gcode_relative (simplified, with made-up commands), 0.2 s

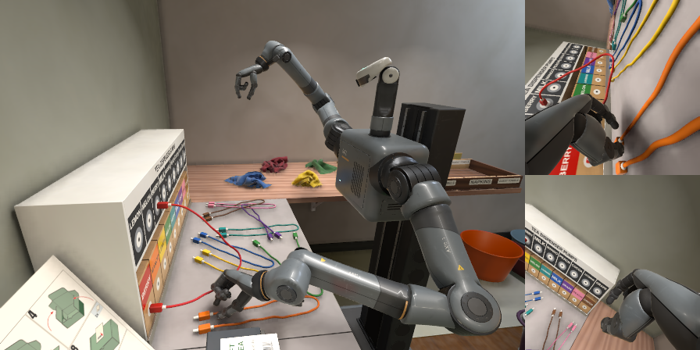R 463 -350 501, 14 7 -99, 99 2 14, 12, tips 17 26 124, 25 66 125, 6 44 75, -13 40 67. L 573 300 28, 70 11 -71, -34 92 -20, 12, tips 17 -27 124, 25 -66 125, 6 -43 74, -13 -40 67. Base. Camera 537 851 567, -12 -94 -33, -99 13 1

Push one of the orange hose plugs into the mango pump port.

T2 G91 G1 X10.8 Y11.9 Z1.3 A0.0 B0.0 C0.0 S4.3
T2 M100 (thumb) 0.0 -4.0 0.0
T2 M100 (index) 0.5 3.2 -0.1
